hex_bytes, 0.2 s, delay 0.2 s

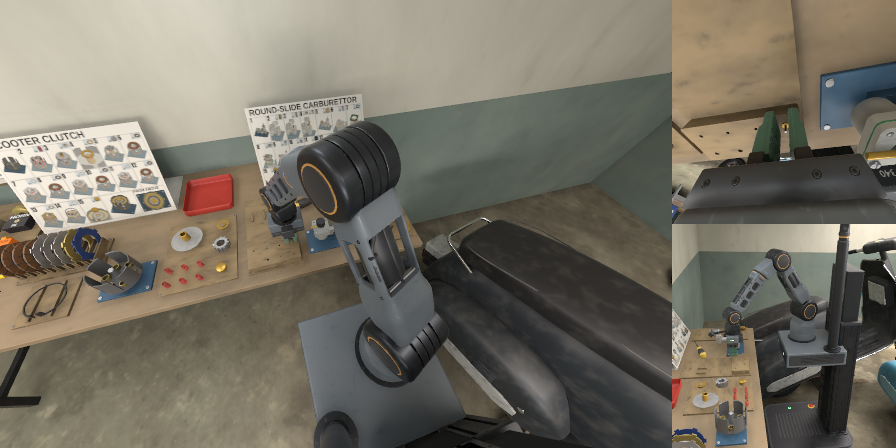R -145 611 403, 0 100 0, 96 0 27, 14. Base. Head -17 54. Camera 650, 0 80 59, 100 0 0

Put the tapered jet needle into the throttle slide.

800800800800800800FFF800800800800800
